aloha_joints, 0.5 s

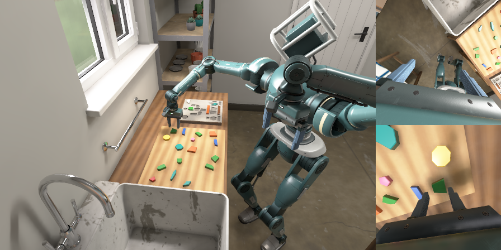R joints 86 68 -110 80 -87 67 -35, 455 -471 60, -1 0 -100, 73 -68 -1, 47. L joints 149 48 -118 101 -50 101 -132, 381 239 451, 0 0 -100, 0 -100 0, 110. Torso joints 400. Base. Camera 867 614 887, -35 -74 -58, -90 44 -3
[2.597, 0.830, -2.066, 1.771, -0.878, 1.760, -2.305, 1.00, 1.497, 1.183, -1.922, 1.398, -1.522, 1.162, -0.613, 0.42, 0.400, 0.000, 0.000, 0.000]

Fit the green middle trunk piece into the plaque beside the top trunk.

[2.597, 0.830, -2.066, 1.771, -0.878, 1.760, -2.305, 1.00, 1.449, 1.146, -1.924, 1.349, -1.513, 1.116, -0.638, 0.42, 0.400, 0.000, 0.000, 0.000]
